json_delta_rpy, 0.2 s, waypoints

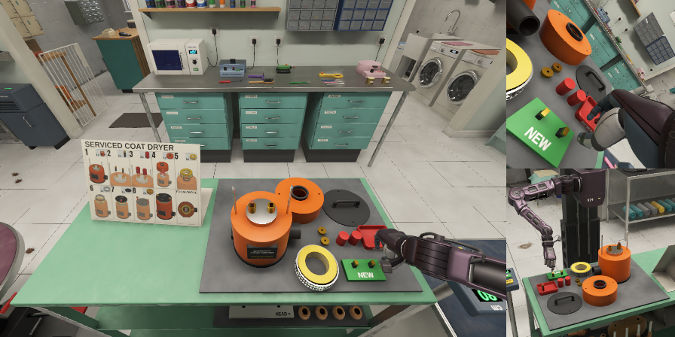R 378 -394 91, 0 -15 -99, 100 -7 1, 14, tips 12 21 104, 13 58 106, 6 36 62, -8 34 55, -18 33 49. Base. Camera 133 -10 654, 75 -6 -66, -8 -100 0

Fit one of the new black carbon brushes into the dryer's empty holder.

{"arm": {"position": {"x": -11.3, "y": 10.5, "z": -3.0}, "rotation": {"roll": 0.4, "pitch": 0.7, "yaw": 0.0}, "grip": 0.16, "thumb": {"thumb_x": 0.2, "thumb_y": 0.2, "thumb_z": 0.0}, "index": {"index_x": -0.9, "index_y": 0.5, "index_z": 0.0}, "middle": {"middle_x": 0.0, "middle_y": 0.1, "middle_z": 0.2}, "ring": {"ring_x": 0.0, "ring_y": 0.0, "ring_z": -0.4}, "little": {"little_x": 0.2, "little_y": 0.0, "little_z": 0.0}}, "base": {"forward": -0.1, "left": 0.0, "turn_left": 0.0}}
